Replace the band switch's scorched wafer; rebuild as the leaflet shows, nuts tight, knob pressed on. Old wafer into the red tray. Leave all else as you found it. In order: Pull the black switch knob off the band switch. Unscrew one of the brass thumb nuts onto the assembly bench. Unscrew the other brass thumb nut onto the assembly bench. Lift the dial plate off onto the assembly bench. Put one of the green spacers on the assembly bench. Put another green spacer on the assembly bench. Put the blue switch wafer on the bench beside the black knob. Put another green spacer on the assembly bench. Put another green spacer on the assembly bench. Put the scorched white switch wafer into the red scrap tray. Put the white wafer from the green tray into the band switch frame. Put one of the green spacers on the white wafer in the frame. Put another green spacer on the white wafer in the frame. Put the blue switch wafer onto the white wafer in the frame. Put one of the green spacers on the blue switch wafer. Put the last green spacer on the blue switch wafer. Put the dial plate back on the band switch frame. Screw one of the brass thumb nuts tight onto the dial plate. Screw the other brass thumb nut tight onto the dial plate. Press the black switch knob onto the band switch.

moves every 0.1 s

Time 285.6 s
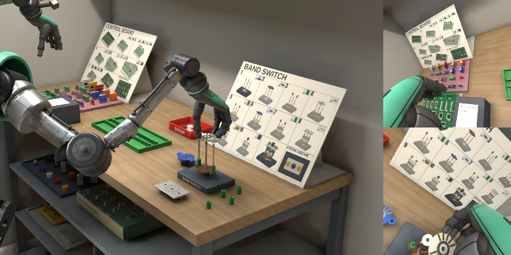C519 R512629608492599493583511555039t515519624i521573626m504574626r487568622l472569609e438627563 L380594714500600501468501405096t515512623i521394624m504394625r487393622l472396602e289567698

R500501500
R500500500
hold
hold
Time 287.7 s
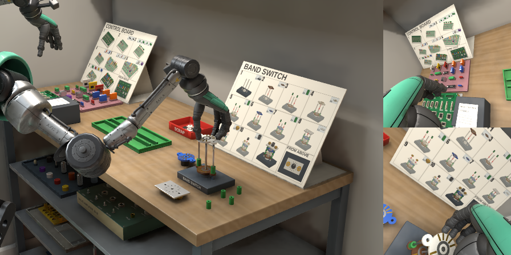C519 R512630608492599493583511555039t515519624i521572626m504573626r487568622l472569609e438628563 L380594714500600501468501405096t515512623i521394624m504394625r487393622l472396602e289567698

R500501500
R500501500
R500501500
R500501500
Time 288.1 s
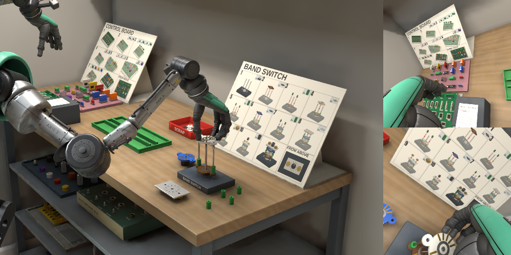C519 R512630608492599493583511555039t515519624i521572626m504573626r487568622l472569609e437628563 L380594714500600501468501405096t515512623i521394624m504394625r487393622l472396602e289567698

R500501500
R500501500
R500501500
R500501500
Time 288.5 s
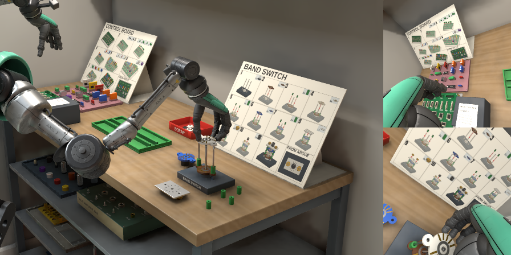C519 R512631608492599493583511555039t515519624i521572626m504573626r487568622l472569609e437628563 L380594714500600501468501405096t515512623i521394624m504394625r487393622l472396602e289567698

R500501500
R500501500
R500501499t500500501i500501500r500506500l500506500
R499501499
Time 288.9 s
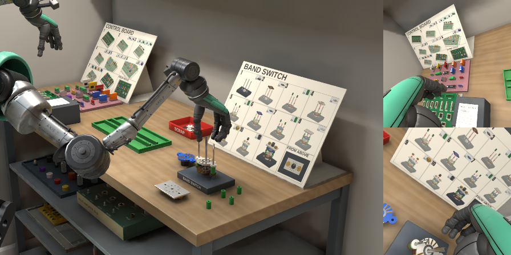C519 R512631608492599493583511555036t515522624i521572626m504573626r487568622l472570609e437628563 L380594714500600501468501405096t515512623i521394624m504394625r487393622l472396602e289567698

Rt500499500
R500500500
hold
hold
R500490500i500499500
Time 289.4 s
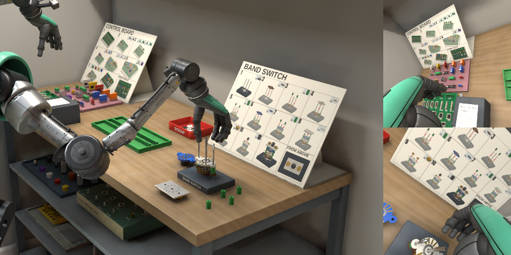C519 R512632608492599493583511555037t515521624i521573626m504573626r487573622l472575609e437629563 L380594714500600501468501405096t515512623i521394624m504394625r487393622l472396602e289567698

R501482498t500503500i500497500m500496500r500497500l500497500
R506486485501499499500t500505500i500494500m500494500r500495500l500494500
R513498470i500494500r500495500
R518511457502499498500t500504500i500494500m500495500r500495500l500495500
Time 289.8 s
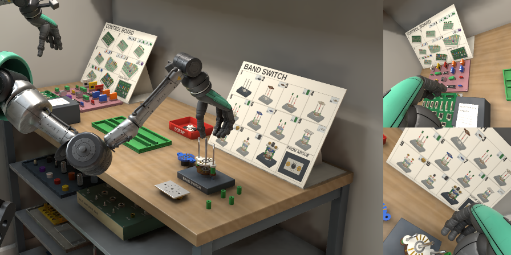C519 R515627602493600494582510556028t515525624i521568626m504568626r487569622l472570609e438627563 L380594714500600501468501405096t515512623i521394624m504394625r487393622l472396602e289567698

R521519451503498497500t500503500r500496500l500497500
R522524449503498497500t500503500
R521525452502498497500t500503499i500497499m500498499
R516530461502498497500t500501500i500500499m500500499
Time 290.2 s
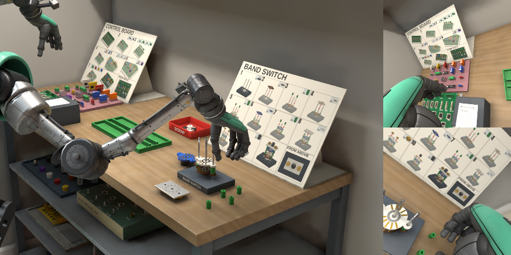C519 R524637582496600498581504559021t516528624i521564625m504565626r487565622l472568609e435629561 L380594714500600501468501405096t515512623i521394624m504394625r487393622l472396602e289567698

R511533473502498497500t499501500i500501500
R506530485
R502522494500499498500m500500501
R500512499
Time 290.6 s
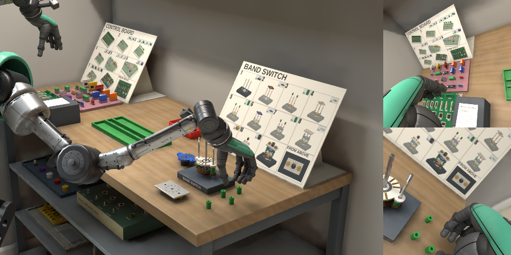C519 R527648574499600500580501560021t515529624i521565625m504565625r487565622l472567609e433633560 L380594714500600501468501405096t515512623i521394624m504394625r487393622l472396602e289567698

hold
hold
hold
R500507501
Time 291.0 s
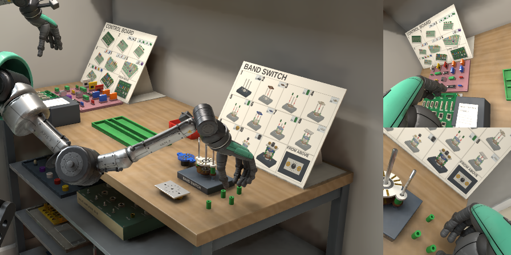C519 R527650574500600500579500561021t515529624i521565625m504565626r487565622l472567609e432633560 L380594714500600501468501405096t515512623i521394624m504394625r487393622l472396602e289567698

R500514502
R499521501
R499523500t500502501i500497500m500496500r500497500l500497500e493507498
R500520500t500504500i500495500m500494499r500495500l500495500
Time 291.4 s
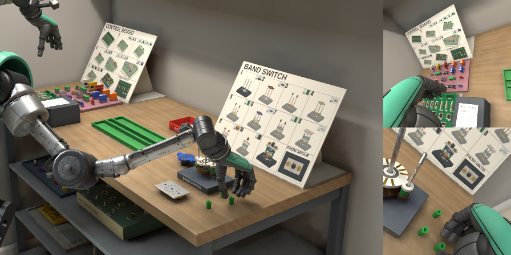C519 R527659575500600499579501561019t515530625i521564625m504563626r487564622l472566609e430636560 L380594714500600501468501405096t515512623i521394624m504394625r487393622l472396602e289567698

R500513500t500505500i500495500m500494500r500495500
R499506500t500506500i500495500m500494500r500495500l500495500
Ri500495500m500495500r500495500l500495500
Rt500504500i500495500m500494500r500495500l500495500
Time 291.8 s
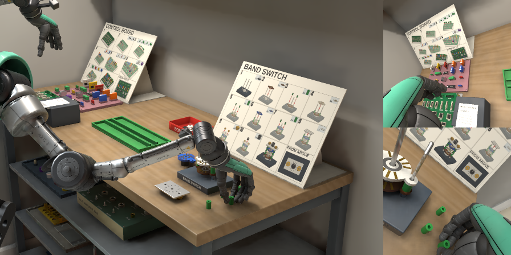C519 R527661575500600500579500561007t515535625i521558626m504556626r487558622l472560609e429637560 L380594714500600501468501405096t515512623i521394624m504394625r487393622l472396602e289567698

Rt500501500i500494500m500499500r500495500l501495500
Ri500494500r500495500l501495500
Rt500505499i500498499m500498499r500494500l500494500
Rt501510497i499498498m500496498l500495500
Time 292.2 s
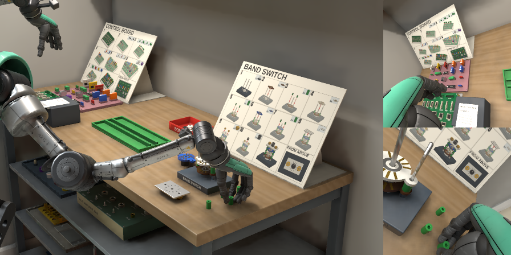C519 R527661575500600500580500561005t515535625i521554626m504555626r487551622l472553609e429637560 L380594714500600501468501405096t515512623i521394624m504394625r487393622l472396602e289567698

Rt501512496i499498498
R500498500i499495498m500495498r500498500l500498500
R500491500t500509497
R500481500t500508498i500493498m501495498
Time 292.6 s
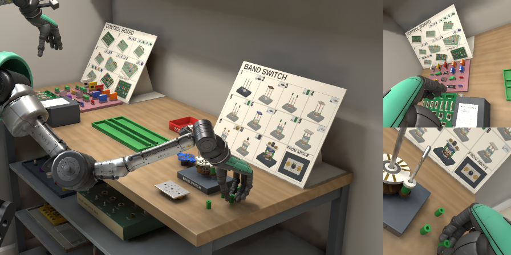C519 R527659575500600500580500561003t515537624i521556626m503555626r487549622l472551609e430637560 L380594714500600501468501405096t515512623i521394624m504394625r487393622l472396602e289567698

R500472500
R500465500
R500456500500499500500
R499450501500498500500
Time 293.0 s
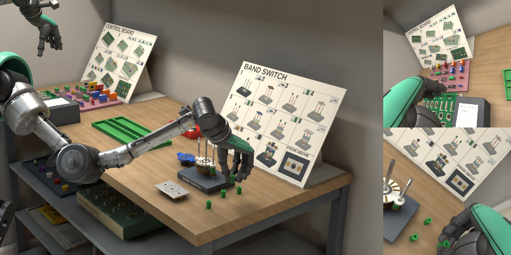C519 R527646575500600500579500561004t515536625i521555626m504555626r487548622l472550609e433632560 L380594714500600501468501405096t515512623i521394624m504394625r487393622l472396602e289567698

R497447506500498500500
R493450513500498501500
R486463527500496501500
R479478540500494500500
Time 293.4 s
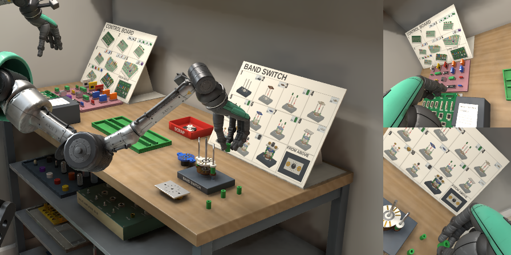C519 R523625583500600500576500565004t515536625i521555626m504555626r487548622l472550609e438624561 L380594714500600501468501405096t515512623i521394624m504394625r487393622l472396602e289567698

R474492547500494500500
R473498549501495501500t501511496
R474501548501495501500t501513496i499493498m500495498e495509501
R475501546501495500500
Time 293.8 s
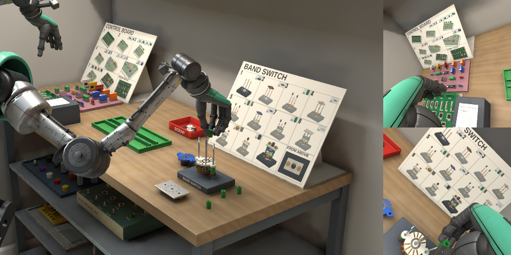C519 R512624603500600500571500570003t515537624i521555626m504555626r487548622l472550609e436629562 L380594714500600501468501405096t515512623i521394624m504394625r487393622l472396602e289567698

R479503538500496500500t500512496i499492497m500494498
R485505528501497501500
R492509516501498501500
R496511507t500508498i499494498m501495498
